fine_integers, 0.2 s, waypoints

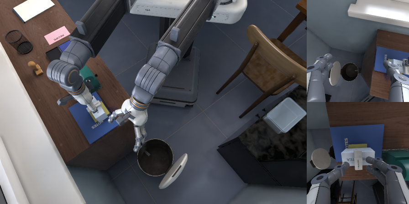R 659 -317 927, 0 0 -100, -71 -71 0, 38, tips 0 -29 145, 12 27 147, -12 27 147. L 769 -145 989, 47 -32 -82, -57 -82 0, 122, tips 0 71 146, 12 -69 147, -12 -69 147. Camera 893 -18 1633, -37 -6 -93, -15 99 -1
65886,-31749,92651,-29014,12007,88,3819,0,-2875,14521,1152,2654,14656,-1151,2654,14656,76930,-14490,98913,27127,-8479,8512,12230,0,7056,14581,1151,-6884,14684,-1152,-6884,14684

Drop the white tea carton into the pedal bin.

65903,-31812,91145,-28986,12071,83,3459,0,-2681,14472,1152,2466,14607,-1151,2466,14607,76928,-14486,98921,27125,-8481,8514,12247,0,7048,14586,1152,-6917,14674,-1151,-6917,14674
